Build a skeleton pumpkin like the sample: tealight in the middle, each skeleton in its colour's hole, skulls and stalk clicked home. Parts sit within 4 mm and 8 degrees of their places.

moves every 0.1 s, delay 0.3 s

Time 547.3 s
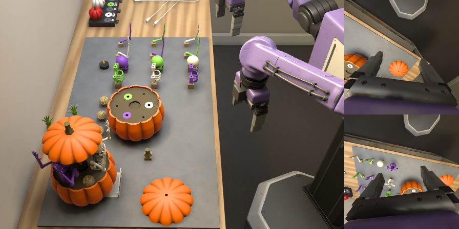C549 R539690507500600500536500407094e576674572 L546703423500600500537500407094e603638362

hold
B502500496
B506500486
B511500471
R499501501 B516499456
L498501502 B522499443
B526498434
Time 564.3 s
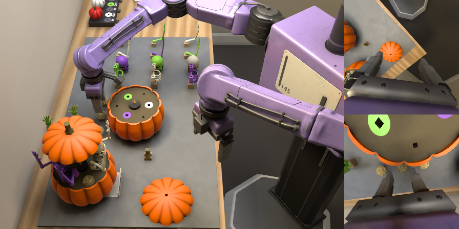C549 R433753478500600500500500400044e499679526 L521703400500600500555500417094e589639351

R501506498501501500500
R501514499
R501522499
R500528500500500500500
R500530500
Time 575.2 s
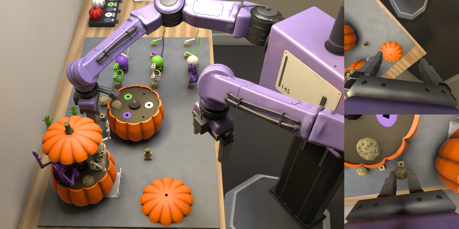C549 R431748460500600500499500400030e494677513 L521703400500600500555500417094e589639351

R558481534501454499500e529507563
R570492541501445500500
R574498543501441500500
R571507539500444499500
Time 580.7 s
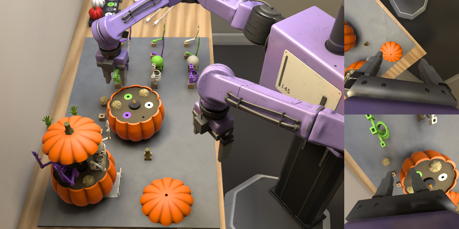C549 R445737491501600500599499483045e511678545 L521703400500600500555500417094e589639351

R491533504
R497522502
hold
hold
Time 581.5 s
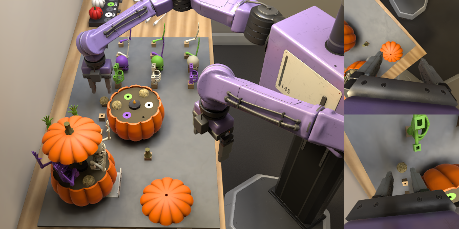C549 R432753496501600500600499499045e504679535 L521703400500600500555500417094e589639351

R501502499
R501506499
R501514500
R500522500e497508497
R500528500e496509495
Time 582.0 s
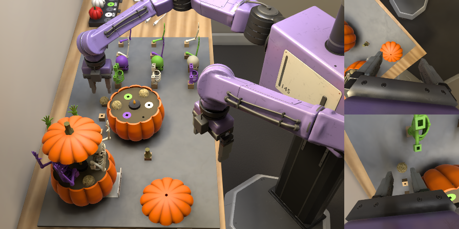C549 R432753496500600500600500500045e504679535 L521703400500600500555500417094e589639351

R500530500e497510494
R500524500
R500517500
R501509500
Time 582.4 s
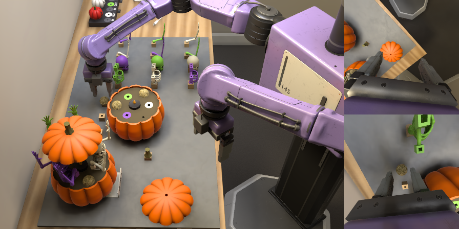C549 R432759496500600500600500500045e503681534 L521703400500600500555500417094e589639351

hold
hold
R500501500500501500483
hold
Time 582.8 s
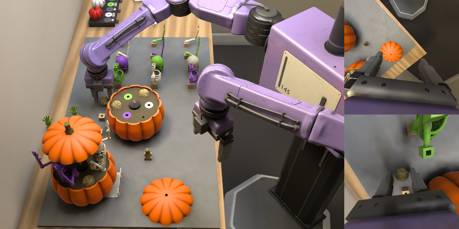C549 R432765496500600500600500500045e502683533 L521703400500600500555500417094e589639352

R500500500
hold
hold
hold
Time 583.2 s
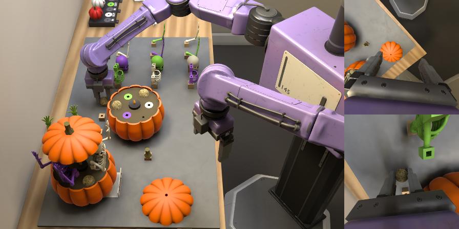C549 R432765496500600500600500499031e502683533 L521703400500600500555500417094e589639352

R500496500
R500490500
R500477500
R501463499
R501451499
R502444498500499500500
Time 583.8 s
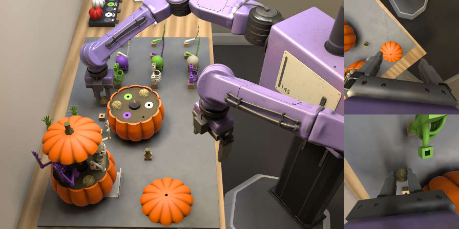C549 R432765496500600500600500499031e502683533 L521703400500600500555500417094e589639352

R508441492500496500500
R517441484500493500500
R531445470500487500500
R545451457500481499500
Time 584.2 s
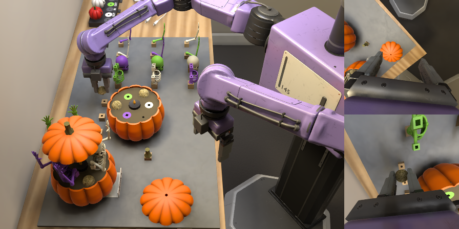C549 R432749495500600500600500499031e504679536 L521703400500600500555500417094e589639352

R556465446500476499500e504497506
R563479439501474499500
R566492437501473499500
R565502439500473499500
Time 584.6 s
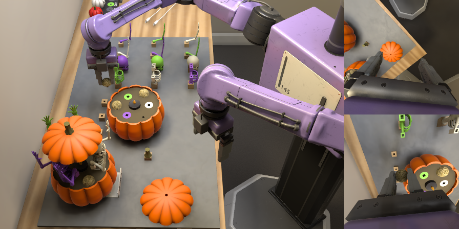C549 R440734488499600500600501510031e507676539 L521703400500600500555500417094e589639352

R557513446500477499500
R546522457499481499500
R531524471499487499500
R518521484
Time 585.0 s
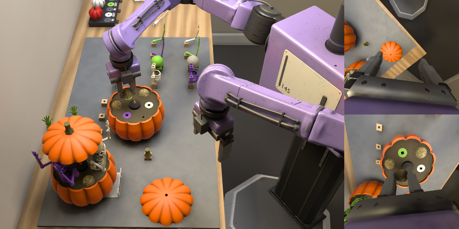C549 R459729470500600501593500537031e506675539 L521703400500600500555500417094e589638351

R508513493
hold
hold
R501501499
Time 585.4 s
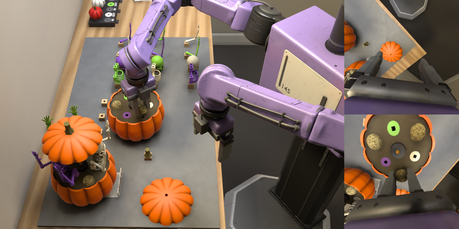C549 R471736458500600500585500553031e504675535 L521703400500600500555500417094e589638351

hold
hold
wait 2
R500501501
R500503501
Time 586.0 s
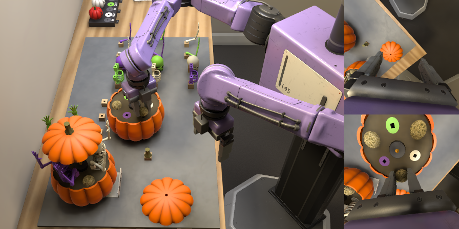C549 R471737458500600500585500553031e504675535 L521703400500600500555500417094e589638351

R500505501
R500506500
R500506500
R501507500
R501507500
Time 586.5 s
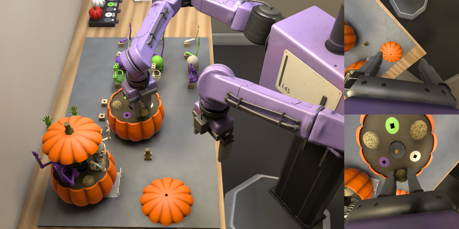C549 R471738458500600500585500553031e504675535 L521703400500600500555500417094e589638351

R501507500
R500507500
R500507500
R500507500
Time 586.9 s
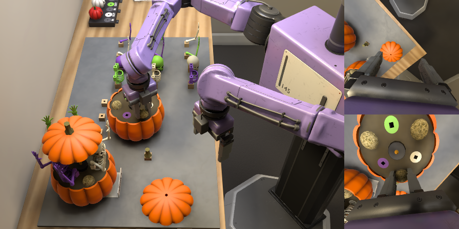C549 R471740458500600500585500553031e504676535 L521703400500600500555500417094e589638351

R500507500
R500507500
hold
hold
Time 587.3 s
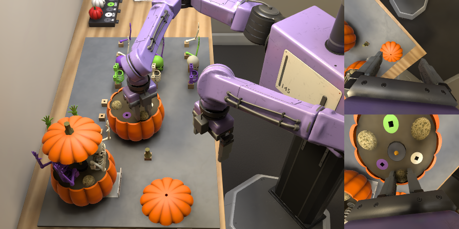C549 R471743458500600500585500553031e504676535 L521703400500600500555500417094e589638351

R500500500
hold
hold
hold
hold
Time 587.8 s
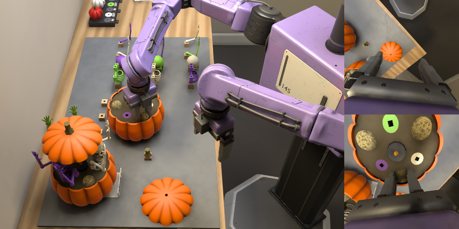C549 R471743458500600500585500553031e504676535 L521703400500600500555500417094e589638351

hold
R500500500500500500509
hold
hold
hold
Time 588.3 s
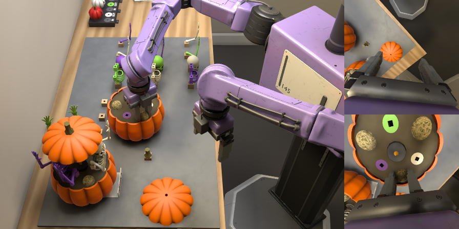C549 R471743458500600500585500553031e504676535 L521703400500600500555500417094e589638351

R500497500
R501492500
R500483500
R501473500
R500469499
R501471499
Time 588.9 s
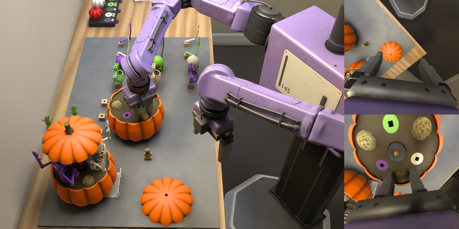C549 R471743458500600500585500553040e504676535 L521703400500600500555500417094e589638351

R500480500
R500489500
hold
hold
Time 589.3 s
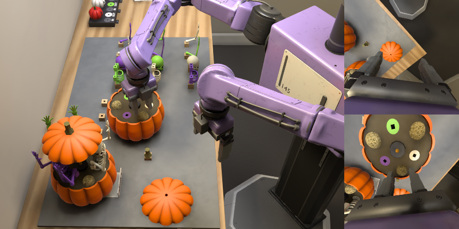C549 R471734458500600499585500553040e504674535 L521703400500600500555500417094e589638351

hold
B500500499
B500500490
B500500474
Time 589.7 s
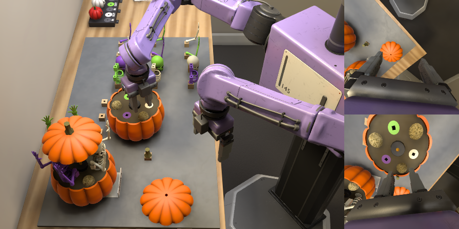C549 R471732458500600500585500553040e504673535 L521703400500600500555500417094e589638351

R500500502 L500500501 B500500455
L499500503 B500500441
B500500432
R501500502 B500500431
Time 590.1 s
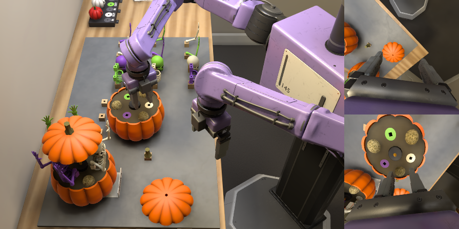C549 R472732464500600500587500549040e507673538 L519703403500600500551500414094e586638352

B500500436
B500500447
B500500462
B500500481
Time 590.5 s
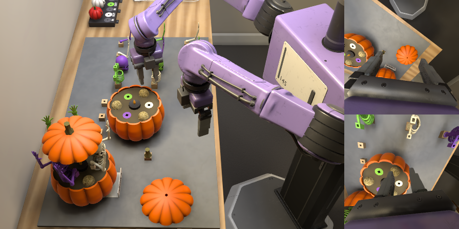C549 R476732491500600499595500532040e524673556 L511703423500600500534500406094e568638359

R499500498 L500500498
R499499497
hold
hold
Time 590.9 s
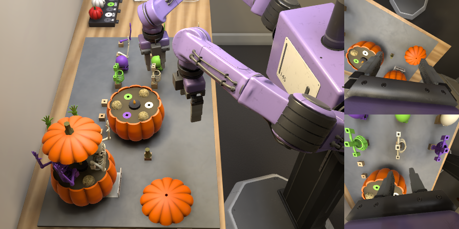C549 R481732504500600499597500523040e537673566 L509703433500600500525499403094e557638365

hold
hold
hold
hold
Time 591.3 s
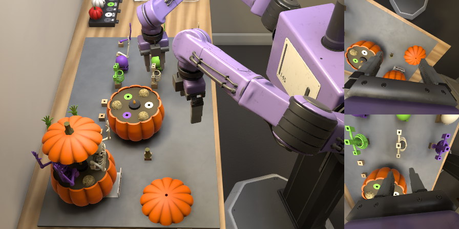C549 R480732503500600500597500523040e536673566 L509703432500600500526500403094e558638364

R499502505500503500487
R498506514500506500500
R495515529500513500500
R492523541500519500500
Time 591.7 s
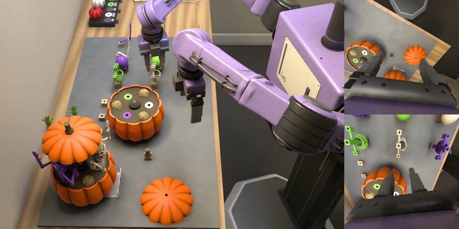C549 R480732503500600500597500523040e536673566 L509703432500600500526500403094e558638364

R492524541501519500500
R494521533501515500500
R497513519501509500500
R498506509
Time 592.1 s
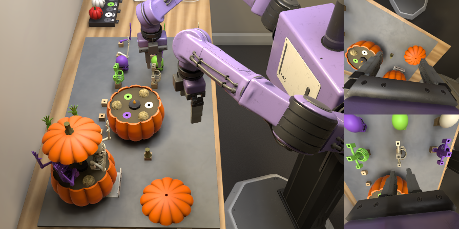C549 R479736511500600499600500510027e539675568 L509703432500600500526500403094e558638364

hold
R500500501
hold
hold
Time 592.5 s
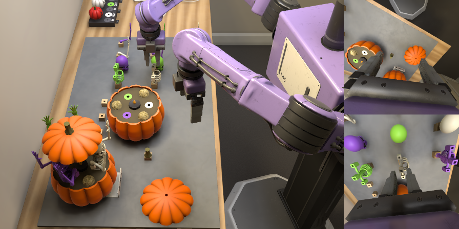C549 R477740518500600500600500499027e542677570 L509703432500600500526500403094e558638364

R500503500
R500507500500500501500
R500514500
R500519500
R501519500
R500515500
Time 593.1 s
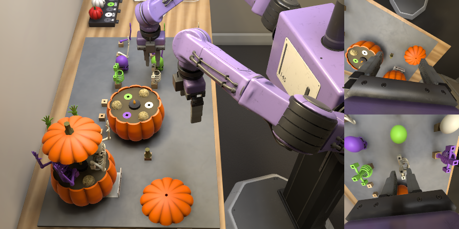C549 R477741518500600500600500499027e542677570 L509703432500600500526500403094e558638364

R500509499
hold
hold
R501500500500500500482
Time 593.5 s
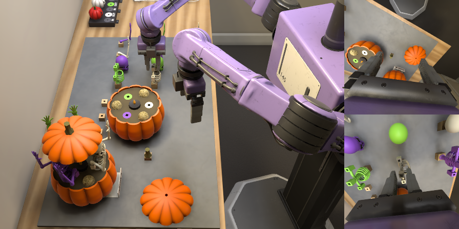C549 R477746518500600500600500499027e542678570 L509703432500600500526500403094e558638364

hold
hold
R500500500
hold
